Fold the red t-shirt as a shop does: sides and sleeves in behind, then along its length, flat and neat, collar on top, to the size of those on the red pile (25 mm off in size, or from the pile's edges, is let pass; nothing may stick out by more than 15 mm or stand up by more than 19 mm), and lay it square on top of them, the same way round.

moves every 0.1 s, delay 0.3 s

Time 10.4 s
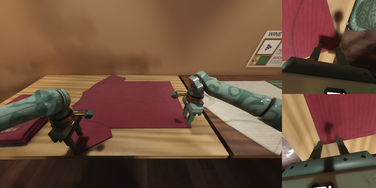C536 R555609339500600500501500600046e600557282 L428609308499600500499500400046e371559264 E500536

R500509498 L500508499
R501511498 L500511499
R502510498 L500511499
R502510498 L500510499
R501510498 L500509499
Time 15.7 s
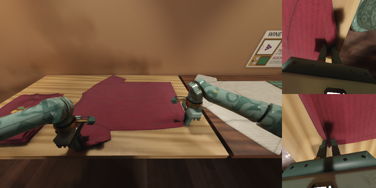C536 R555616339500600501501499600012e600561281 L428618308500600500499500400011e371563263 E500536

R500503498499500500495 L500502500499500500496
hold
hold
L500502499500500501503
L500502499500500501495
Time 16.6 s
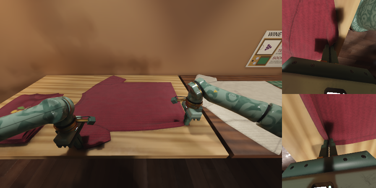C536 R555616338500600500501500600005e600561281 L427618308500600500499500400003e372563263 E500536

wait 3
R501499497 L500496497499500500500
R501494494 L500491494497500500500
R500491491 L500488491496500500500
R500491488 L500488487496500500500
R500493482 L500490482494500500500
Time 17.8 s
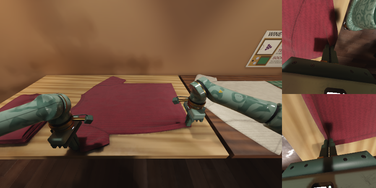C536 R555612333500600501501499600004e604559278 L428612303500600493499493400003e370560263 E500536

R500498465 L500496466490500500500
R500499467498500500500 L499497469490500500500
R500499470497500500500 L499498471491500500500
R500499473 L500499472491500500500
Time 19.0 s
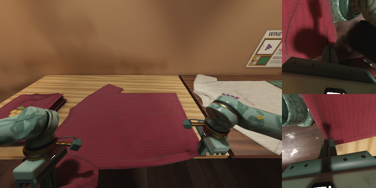C536 R555611297500600497501503600004e618560263 L427608267500590456500456410003e365555255 E500536

hold
hold
hold
hold
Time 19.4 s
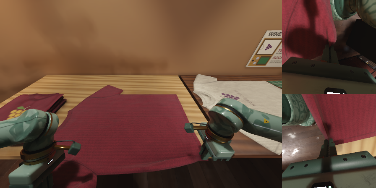C536 R555610294500600495501505600004e619560261 L427608264500588452500452412003e365555254 E500536

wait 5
Le500490502
Le500480504
L499500500e501478504
Le502481504
Le502480504
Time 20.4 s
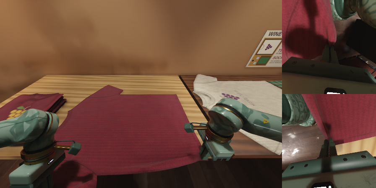C536 R555610294500600495501505600004e619560261 L427608264500588452500452412003e365554255 E500536

Le502479504
Le504478505
L500499499e506477506
Le507476506
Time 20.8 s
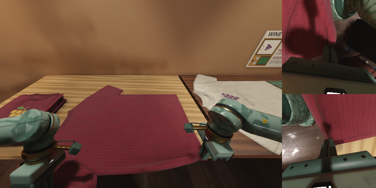C536 R555611294500600495501505600004e619560262 L427608264500588452500452412003e365545257 E500536

Le507474506
Re499502501 Le510472507
L499499500e511473506
R500497500499500500500 L499495500500500501500e507480503
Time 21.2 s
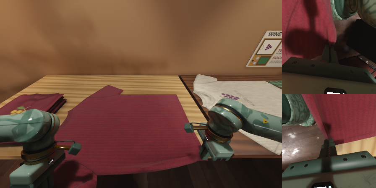C536 R555611294500600495501505600004e619560262 L427608264500588452499452412003e367536259 E500536

R500497499497500500500 L499491500501500501500e500492497
R500496500496500500500 L500487501e496499494
R500495501496500500500 L500485503501500500500e495503493
R500494502496500500500 L500482505501500500500e496503494
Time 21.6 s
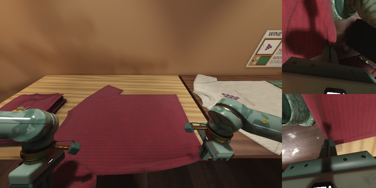C536 R555611294500600495501505600004e619560262 L427608264500588452500452412003e371525261 E500536

R500494502496500499500 L500480508502500500500e496502494
R500493503496500499500 L500478511502500500500e498499496
R500493504495500500500 L500478514502500500500e500499499
R501493505494500500500 L501477518502500500500e502497502
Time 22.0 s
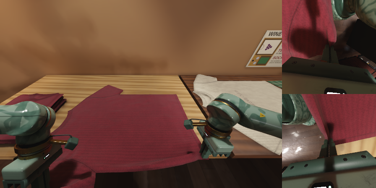C536 R555608294499599489501511599004e618559263 L427601265500589454500454411003e369525258 E500536

R501493506494500500500 L500476521502500500500e505493504
R500493508495500500500 L500477525502500500500
R500493509495500500500 L500478528502500500500
R500494510494500500500 L501480532503500500500
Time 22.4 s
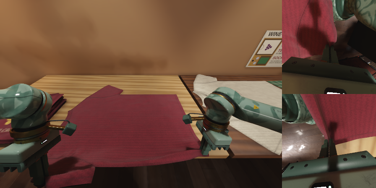C536 R555606296500598482501518598004e616558266 L427592271500590457500457410003e369525257 E500536

R500495510493500500500 L501482536503501500500
R500495511494500499500 L500484540503500501500
R500495512494500499500 L499489541504500501500
R500496512494500500500 L500493541504500500500e518490516
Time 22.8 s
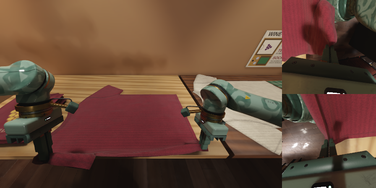C536 R555603300499596474501526596004e613556270 L427583283500592460500460408003e372520260 E500536

R501498512494500500500 L501497535503500500500e512505517
R501499509496500500500 L501498520502500500500
L499501506
hold
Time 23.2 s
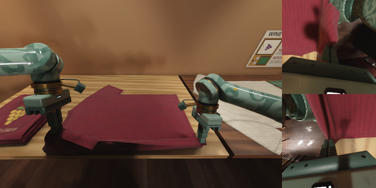C536 R555601305500593464501536593004e609553275 L427578300500593464499464407003e380516267 E500536

hold
hold
hold
hold
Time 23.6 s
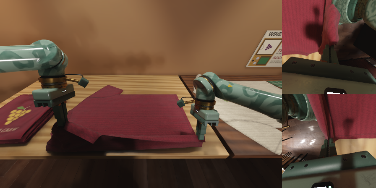C536 R555601307500592461501539592004e607552277 L427578306500594465499465406003e381518270 E500536

L500499498
hold
hold
hold
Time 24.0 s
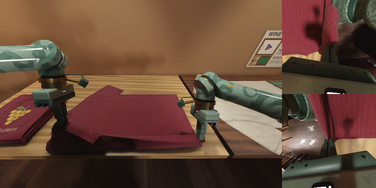C536 R555601307500592461501539592004e607552277 L427578306500594465499465406003e381518270 E500536

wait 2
R500500505497500500500 L501501523506500500500
R500501511494500500500 L501502546512500500500
R500502514493500500500 L501507553513500500500
R500503513494500500500 L500511547513500500500
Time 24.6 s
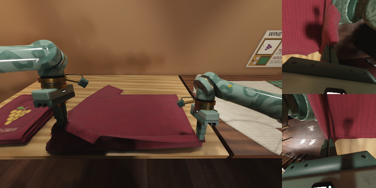C536 R555601307500592461501539592004e607553277 L427578306500594466499466406003e381518270 E500536

R500503511494499499500 L500515541511500500500
R501504510494499499500 L500518538508500500500
R501506510494500500500 L500522536
R500506509494500500500 L501523533
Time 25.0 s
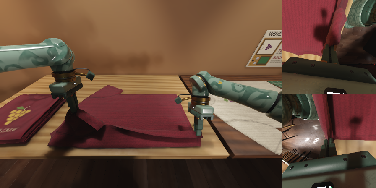C536 R555602313499588452501548588004e601551281 L428581326500598482500482402003e386522276 E500536

R500506508495500500500 L501524529
R500506507495500500500 L500525524499500500500
R501506505495500500500 L500526520498500500500
R501506505495500499500 L500526518497500500500
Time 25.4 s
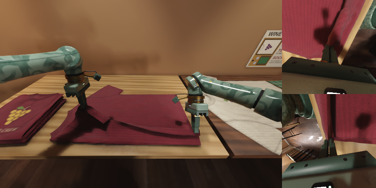C536 R555605317500583444500556583004e594550286 L428590341500599486500486401003e393529284 E500536

R500505503495500499500 L500524514497500500500
R500505502496500500500 L500521510497500500500
R500503501 L500513505
R500501500499500500500
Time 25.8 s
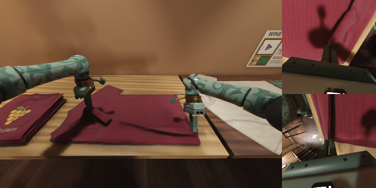C536 R555607320500579438501562579004e588551289 L428601349500598482500482402003e403537291 E500536

L500500499500501500500
hold
hold
L500499500
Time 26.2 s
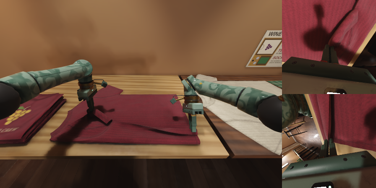C536 R555608320500577436501564577004e585551291 L428606351500598480500480402003e408542293 E500536

hold
hold
R500500499
hold
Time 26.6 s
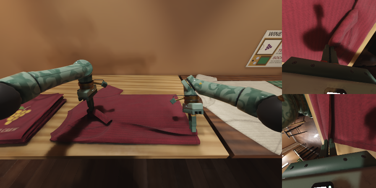C536 R555608320500577436501564577004e584551291 L428606351500598480499480402003e409542293 E500536

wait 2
R501501499499500500500 L499500494499500500500
R501502500498500500500 L498500488498500500500
R500502500498500500500 L497501488497500500500
R500501500498500500500 L497502491497499500500
L499505495496500500500
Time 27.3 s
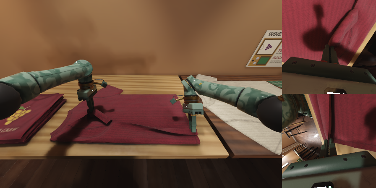C536 R555609320500576435500565576004e584551291 L428606350500598479499479402003e408542293 E500536

R500501500498500500500 L500507497496500500500
L500511499495500500500
R500501499499500500500 L499513499496500500500
L500510499
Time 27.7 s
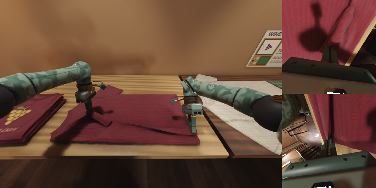C536 R555610321499575433501567575004e582552292 L427607347500597475499475403003e406542292 E500536

L500503499499500501500
hold
L500499500500500500500
hold
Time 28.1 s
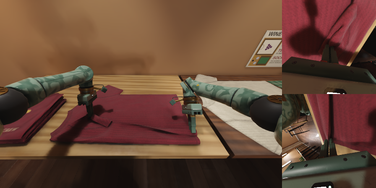C536 R555610320499573432500568573004e581552292 L427612346500595469499469405003e410546294 E500536

hold
hold
R500498499 L500490494503500500500
R500496498501500500500 L500480489506500500500
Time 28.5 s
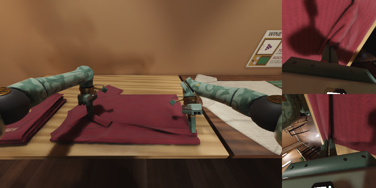C536 R555610320499573432500568573004e581552292 L427612347500595469499469405003e411547294 E500536

R500494496502500500500 L500474485508500500500
R500494496503500500500 L500474483508500500500
R500495496503500500500 L500475483507500500500
R500494495502500500500 L500476482507500499500
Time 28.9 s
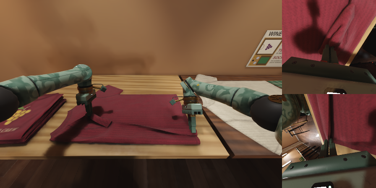C536 R555610320499574432500568574004e582552292 L427608345500596473499473404003e404543292 E500536

R500494494503500500500 L500475479505500499500
R500494494504500500500 L500475477503500500500
R500494493504500500500 L500475475502500500500
R500494492504500500500 L499476473502500500500
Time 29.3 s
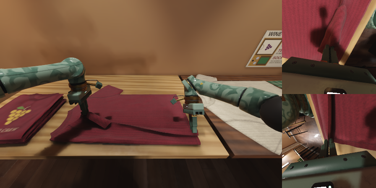C536 R555608319500576435500565576004e586551290 L427598338500599485499485401003e391535284 E500536

R499494491504500500500 L499478472
R499494491505500500500 L499481471501500500500
R500495492504500501500 L499484470
R500495491503500501500 L498487468
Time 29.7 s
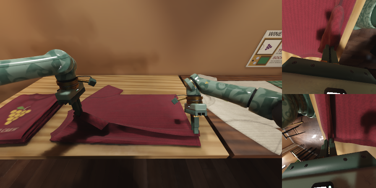C536 R555605316500580440501560580004e592550287 L427588328500599489499489401003e383529276 E500536

R500495491503500500500 L498490467
R500496492504500500500 L498493468
R500497495 L499496479
L500498491
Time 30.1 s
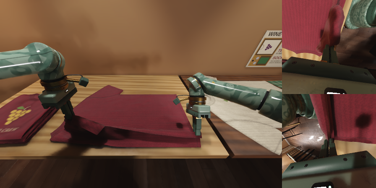C536 R555603313499583445500555583004e598550284 L426581316500600491499491400003e376526268 E500536

hold
hold
R500499499
hold
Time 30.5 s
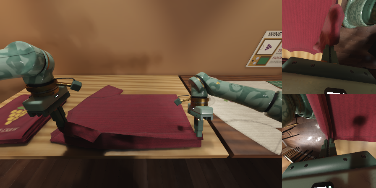C536 R555602311499585448500552585004e600550282 L426580307500600491499491400003e373525264 E500536

hold
hold
hold
hold
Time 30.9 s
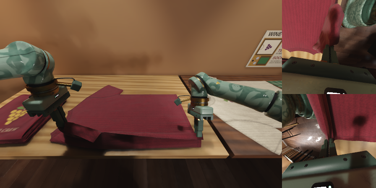C536 R555602311500585448500552585004e600550282 L426580307500600490499490400003e373525264 E500536

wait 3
R500499496503500500500 L500499487499500500500
R500499492506500500500 L501498475498500500500
R500499490507500500500 L501498469497500500500
R500499491507500500500e512506490 L501499469496500500500
R500500492506500500500e511508490 L501502471494500500500
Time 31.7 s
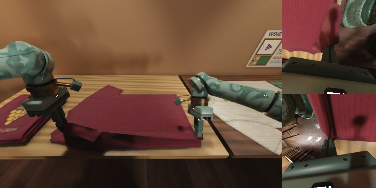C536 R555602310500586449500551586004e601550281 L426580305500599490499490401003e372525262 E500536

R500500491506500500500 L501504472493500500500
R500501491507500500500 L501507472493500500500
R500501492507501500500 L501508475493500500500
R499500495 L501506484
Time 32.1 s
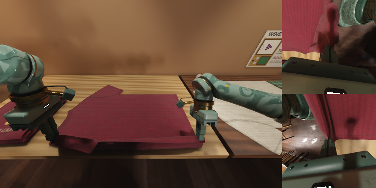C536 R555602307500591458500542591004e606553277 L426580293500599485499485401003e369525258 E500536

hold
R500500499
hold
hold
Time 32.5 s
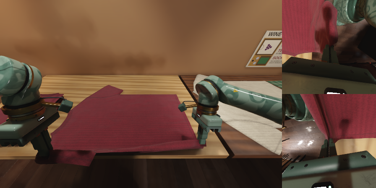C536 R555603304500594466501534594004e610554274 L427583283500597476499476403003e367527256 E500536

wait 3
R500499500501500500500
hold
hold
R500500499
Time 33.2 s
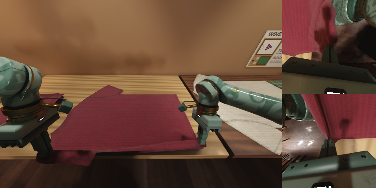C536 R555603304500594465501535594004e610554274 L427583283500597476499476403003e367527256 E500536

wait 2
R500499502498500500500 L500496507502500500500
R500498505496500500500 L500491519504500500500
R500498507495500500500 L500490528506500500500
R501498508494500500500 L500493531507500500500
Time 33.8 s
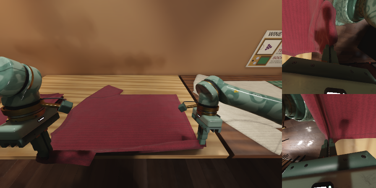C536 R555603304500594466501534594004e610555274 L427583283500597476499476403003e367527256 E500536

R501499509494500500500 L500496532508500500500
R500499509495500500500 L500498533508500500500
R500500510494500500500 L500502536
R501501511493500499500 L500506538503500500500e514498519
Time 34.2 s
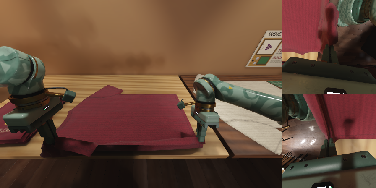C536 R555602306499591459501541591004e607553277 L427580293500599483499483401003e369525259 E500536

R500504512492499499500 L500512539e514502521
R500505511492499500500 L499515538
R500505510493500500500 L499517533500500500500
R501503509495500500500 L500515529499500500500
